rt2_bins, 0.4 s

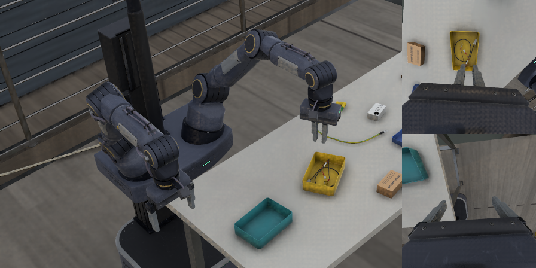R 545 -319 160, 0 0 -100, 0 -100 0, 110. L 596 198 156, 0 0 -100, -91 -41 0, 16. Camera 1586 -901 1329, -66 45 -61, 62 77 -11

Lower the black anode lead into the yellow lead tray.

0 128 128 128 128 128 128 0 125 130 129 128 128 128 217
